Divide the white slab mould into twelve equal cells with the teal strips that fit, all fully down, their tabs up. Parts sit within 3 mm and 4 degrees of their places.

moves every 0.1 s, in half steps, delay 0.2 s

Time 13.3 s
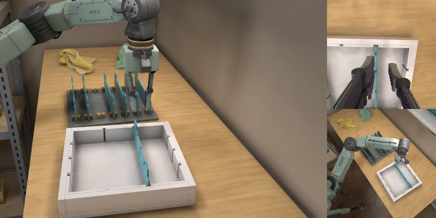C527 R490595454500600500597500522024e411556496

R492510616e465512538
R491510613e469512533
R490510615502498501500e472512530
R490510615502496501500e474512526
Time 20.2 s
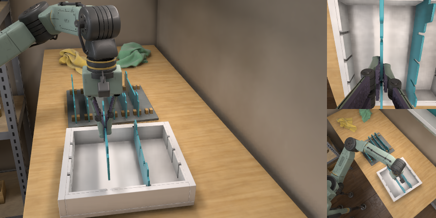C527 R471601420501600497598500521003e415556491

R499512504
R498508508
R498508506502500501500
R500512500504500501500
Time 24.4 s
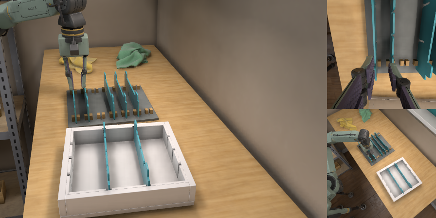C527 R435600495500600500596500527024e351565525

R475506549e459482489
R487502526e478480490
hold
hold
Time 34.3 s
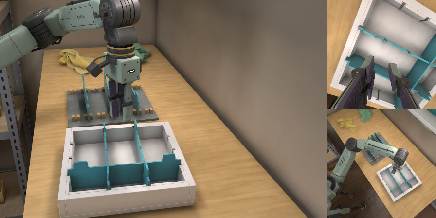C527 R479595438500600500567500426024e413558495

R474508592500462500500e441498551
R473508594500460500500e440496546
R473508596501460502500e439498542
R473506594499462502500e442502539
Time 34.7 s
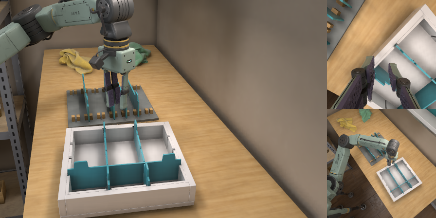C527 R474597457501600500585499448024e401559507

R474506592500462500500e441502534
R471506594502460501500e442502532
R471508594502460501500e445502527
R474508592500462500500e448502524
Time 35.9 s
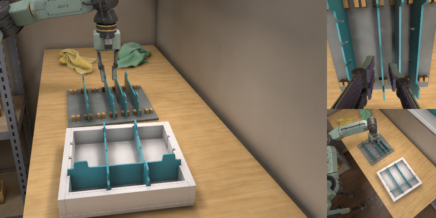C527 R458601514500600500597500525024e370561522

hold
hold
hold
R500530500
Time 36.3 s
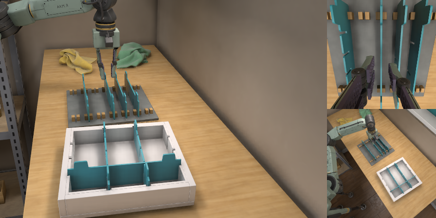C527 R457602518500600500596500528024e369562522

R500560500
R500570500e493528513
R498558499e494522509
R498540499e494516507
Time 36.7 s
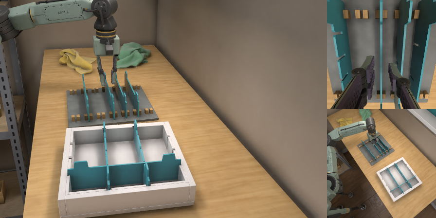C527 R457611518500600500596500528024e368566524

R500526500
hold
R500504500
R500500500
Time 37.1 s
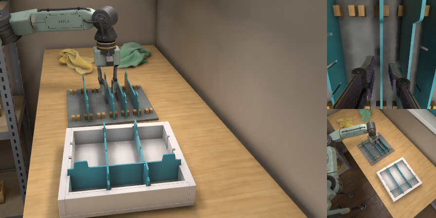C527 R457617518500600500596500528024e368568525

R500500500500500500476
R500500500
hold
hold
hold
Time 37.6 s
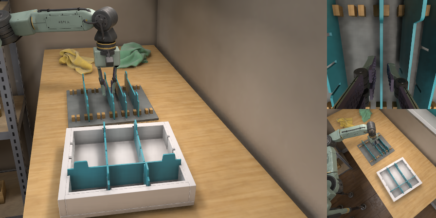C527 R457617518500600500596500528011e368568525

hold
hold
hold
hold
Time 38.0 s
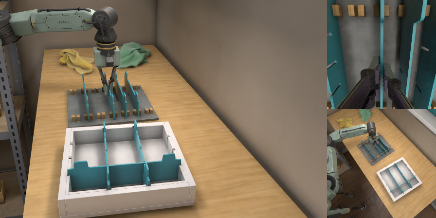C527 R457617518500600500596500528003e368568525

hold
R500472500
R500442500
R501410498e508458484
R502398494500502500500e512450478
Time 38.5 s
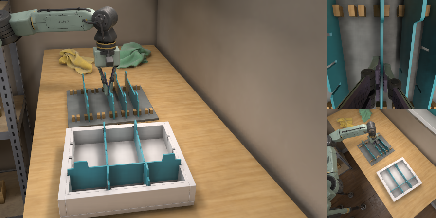C527 R457614518500600500596500528003e368566524

R507408475500510500500e520458478
R514428454499522502500e528468478
R520456439499532502500e532478481
R522478431500536500500
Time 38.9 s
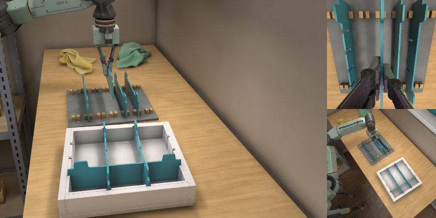C527 R458595514501600500597499523003e372558520

R522490423500538500500
R522498423500538500500
R523502421500540500500
R524504424498538499500e537500487
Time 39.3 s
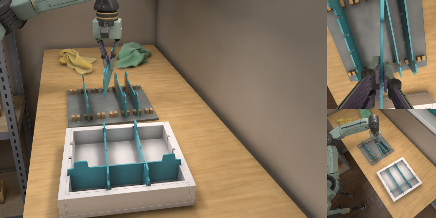C527 R462590500500600500600500497003e379557517

R524504424498538499500
R522502423500538500500
R522502425500538500500
R522504425500538500500
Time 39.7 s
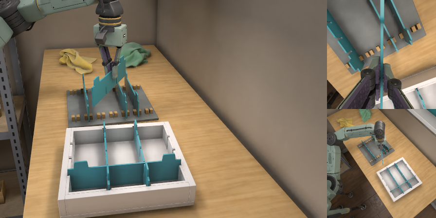C527 R467591484500600500595500470003e387557514

R524504424498540499500e546502475
R524504424498538499500
R522502425500538500500
R522502425500538500500
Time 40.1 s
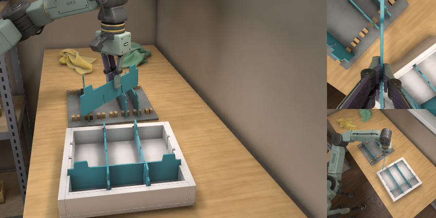C527 R471591468500600500583500444003e397558509

R522502423500538500500
R524504424500538500500e547502463
R524504424500538500500e546500460
R524502424498538499500e544502458
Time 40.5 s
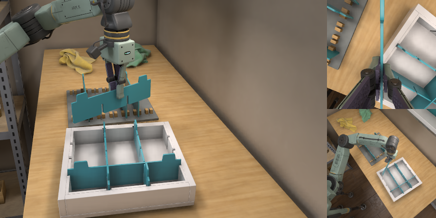C527 R476592452500600500565500424003e408559501

R522504423498538499500e545506456
R523504421501540498500e544506451
R522502423501538498500e542504449
R522502425500536500500e540506449
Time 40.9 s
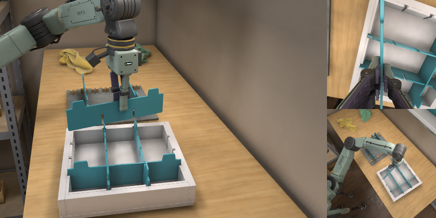C527 R480593436499600500541500409003e417559491

R518502439498524499500e532504457
R514502454498512499500e521502466
R509502475
hold
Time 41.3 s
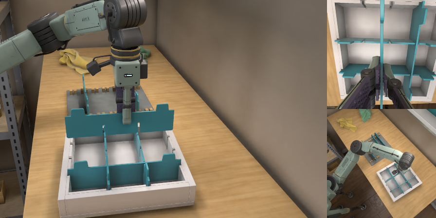C527 R484593422500600500521500402003e424560482

R500500500
hold
R500502500
R499522502499500502500
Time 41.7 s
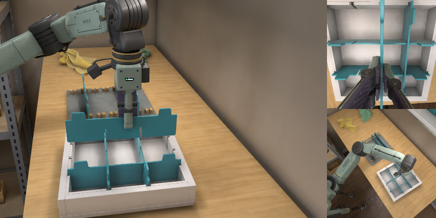C527 R485594420500600500520500402003e424560481

R498540501498500506500
R498546501
R500536500
R500526500
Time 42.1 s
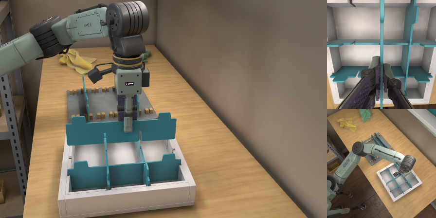C527 R485599420498600499520500402003e425564482

R500520500
R502514501
R506508502
R506506502501500498500
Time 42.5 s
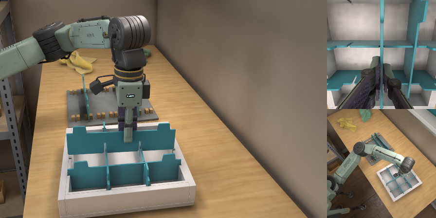C527 R485604420497600499520499402003e426567483

R500512500501500496500e497496505
R496522499501500496500
R496532499501500496500
R498538499
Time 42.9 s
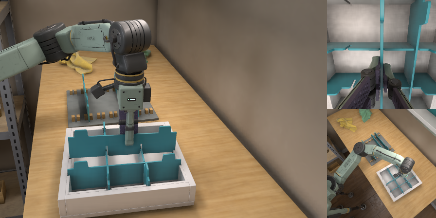C527 R485607420499600499520500402003e425567484

R498536499
R500528500
R500520500
hold
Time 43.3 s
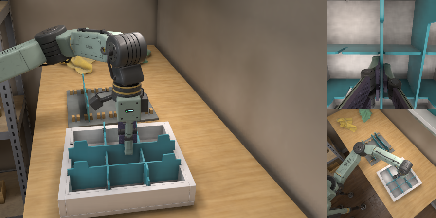C527 R485614420500600500520500402003e426571486

hold
hold
R500502500500500500518
hold
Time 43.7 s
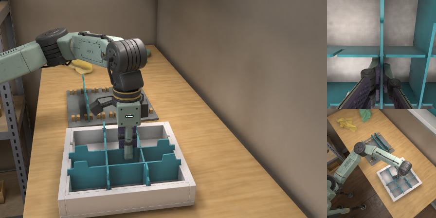C527 R485616420500600500520500402003e426571486

hold
hold
hold
hold
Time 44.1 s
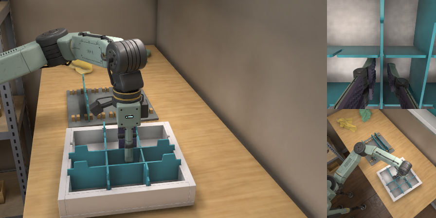C527 R485616420500600500520500402024e426571487

R500484500
R500458500e496474491
R499430504500496500500e493460488
R497414510500488500500e491456487
R497418528500478500500e484458500
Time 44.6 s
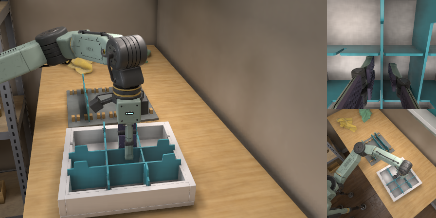C527 R485611420500600500521500402024e425567485

R495442552500468500500
R493468573500464500500
R492484585500462500500
R492496587502462501500e460492543
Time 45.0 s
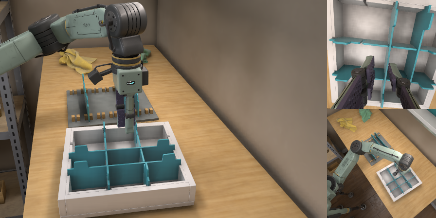C527 R484596428501600500538499407024e420561489

R492502585502462501500e460494541
R492506585499462502500e460498541
R492508587499460502500
R492508587500460500500
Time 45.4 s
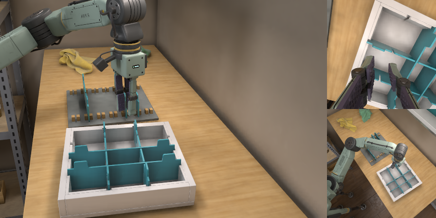C527 R483595445501600500562500421024e412560498

R492508585500462500500
R493508583500462500500
R492508585502462501500e462496525
R492506585502462501500e463494523
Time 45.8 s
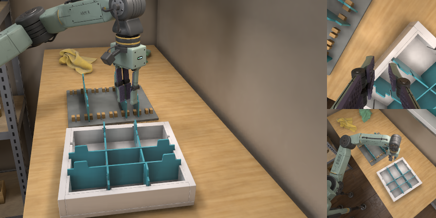C527 R481597464500600499581499442024e404561506

R490506586500460500500e465498524
R492508585500462500500e470502521
R492508585500462500500
R492506585500462500500
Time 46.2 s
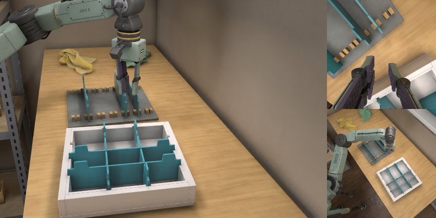C527 R480598481500600500594500467024e396561511

R492506587502460501500
R492508587502462501500e479500511
R492508585500462500500e479498509
R490506586500460500500
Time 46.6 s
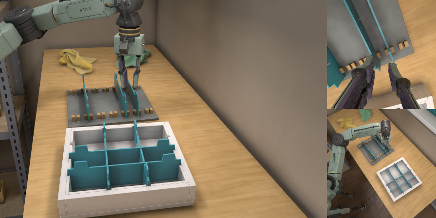C527 R478600499500600500600500494024e392562514

R492506587502460501500
R492508577502468501500
R495506559501480498500
R497502536
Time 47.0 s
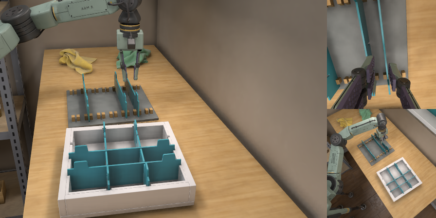C527 R477601517500600500598500522024e389563516

R498500516502498501500
hold
hold
R500500500500500500500
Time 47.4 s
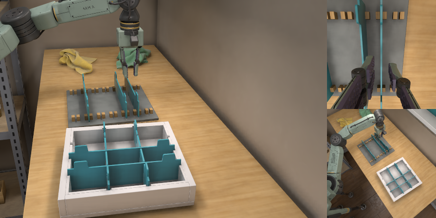C527 R476602524500600500596500528024e389563516

R500516500
R500546500e491514510
R500566500
R500564500
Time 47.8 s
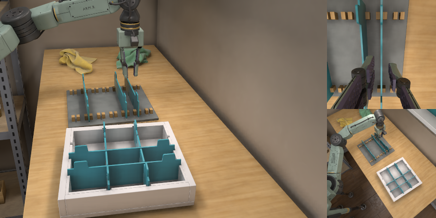C527 R476604523500600500596500528024e388565517

R500550500
R500532500
R500516500
R500506500
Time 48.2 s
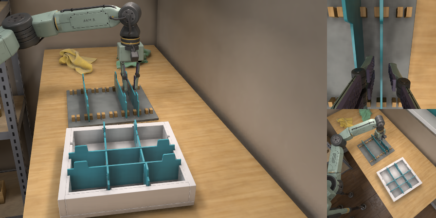C527 R476616523500600500596500528024e387570519

hold
R500500500500500500476
hold
hold
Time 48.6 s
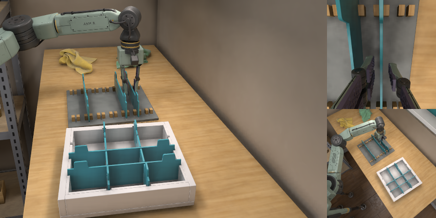C527 R476617523500600500596500528024e387570520

R500500500
hold
hold
hold
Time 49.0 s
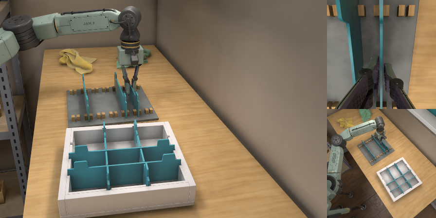C527 R476617523500600500596500528004e387570520

hold
hold
hold
R500474500
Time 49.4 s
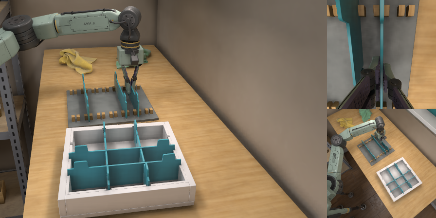C527 R476617523500600500596500528003e387570520

R500444500
R501410498e509456480
R500400494500502500500e513448474
R502406478500510500500e513454474
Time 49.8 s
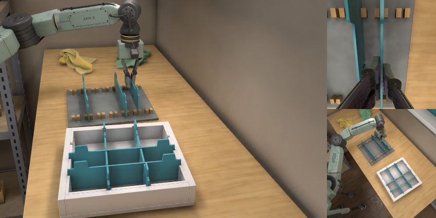C527 R476607523500600500596500528003e388566517

R502430459500522500500e512468478
R504456445500530500500e510482486
R506476437500536500500e509488490
R505490433500538500500
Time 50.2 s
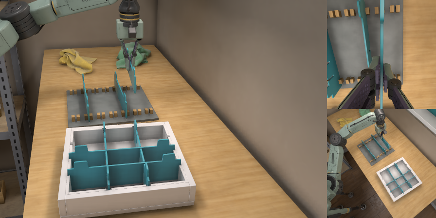C527 R477592516500600500599500515003e390558513

R506496431500538500500
R506500431499538502500
R506502431499538502500
R505504433498538499500e512500493
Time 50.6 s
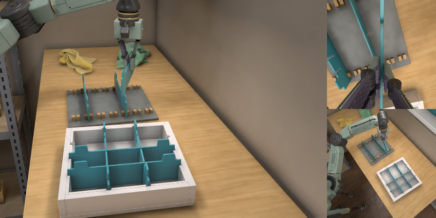C527 R477590502500600501599500487003e392558512

R505504433498538499500
R505502433500538500500
R506504429500540500500
R506504431500538500500
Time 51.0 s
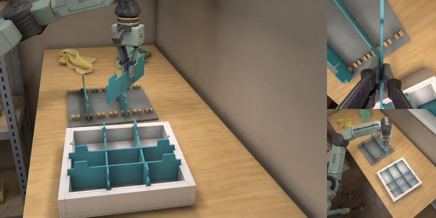C527 R478591488500600501592500460003e395558510

R505504433498538501500e522500485
R506502431498538501500
R506502431500540500500
R506502431500540500500
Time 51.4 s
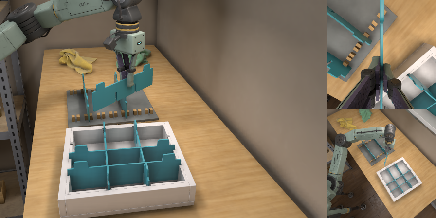C527 R479592474500600500577500437003e400559507

R506502431500538500500
R506502431498538499500
R505504433498538499500e529502477
R504504431500538500500e529500475
